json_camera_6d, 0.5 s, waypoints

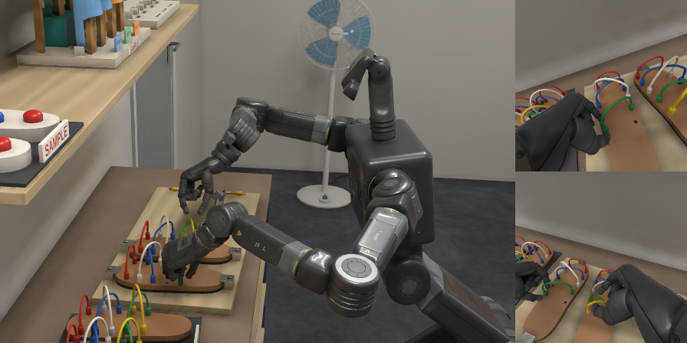R -158 93 1815, -7 99 -11, -99 -6 8, 9, tips 15 30 124, 15 64 126, 6 43 74, -10 40 66, -21 39 60. L -176 235 1691, -4 75 66, 100 1 5, 10, tips 15 -29 124, 16 -64 125, 6 -44 74, -10 -40 66, -21 -39 59. Base. Camera 911, 3 -93 -37
{"right": {"position": [-0.158, 0.093, 1.815], "rotation": [-0.077, -0.115, -0.990, -0.995, -0.061, 0.084], "gripper": 0.009, "thumb": [0.015, 0.030, 0.124], "index": [0.015, 0.064, 0.126], "middle": [0.006, 0.043, 0.074], "ring": [-0.010, 0.040, 0.066], "little": [-0.021, 0.039, 0.060]}, "left": {"position": [-0.176, 0.235, 1.691], "rotation": [-0.028, -0.664, 0.747, 0.999, 0.012, 0.049], "gripper": 0.010, "thumb": [0.015, -0.029, 0.124], "index": [0.016, -0.064, 0.125], "middle": [0.006, -0.044, 0.074], "ring": [-0.010, -0.040, 0.066], "little": [-0.021, -0.039, 0.059]}, "base": [0.000, 0.000, 0.000]}

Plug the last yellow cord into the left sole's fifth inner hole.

{"right": {"position": [-0.169, 0.073, 1.866], "rotation": [0.142, 0.029, -0.989, -0.985, -0.092, -0.144], "gripper": 0.009, "thumb": [0.015, 0.030, 0.124], "index": [0.015, 0.064, 0.126], "middle": [0.006, 0.043, 0.074], "ring": [-0.010, 0.040, 0.066], "little": [-0.021, 0.039, 0.060]}, "left": {"position": [-0.155, 0.200, 1.651], "rotation": [0.005, -0.687, 0.727, 0.999, 0.027, 0.019], "gripper": 0.010, "thumb": [0.014, -0.029, 0.124], "index": [0.015, -0.065, 0.125], "middle": [0.006, -0.043, 0.074], "ring": [-0.010, -0.041, 0.066], "little": [-0.021, -0.039, 0.059]}, "base": [0.000, 0.000, 0.000]}
